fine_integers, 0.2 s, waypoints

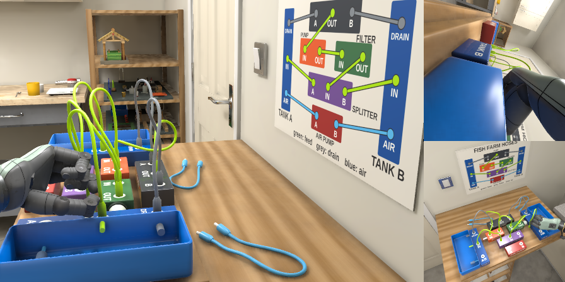R 613 -115 100, 95 8 -30, 0 97 26, 7, tips 22 38 128, 24 75 130, 8 53 89, -14 48 80. Base. Camera 631 -834 371, 22 94 -25, 97 -23 0
61287,-11472,10026,1810,18740,2445,651,2176,3799,12817,2377,7456,13039,750,5265,8907,-1370,4840,7979,0,0,0

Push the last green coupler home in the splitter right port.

60564,-11516,10217,1867,18759,2506,713,2262,3812,12893,2323,7486,13008,740,5232,8955,-1370,4840,8002,-37,0,-1
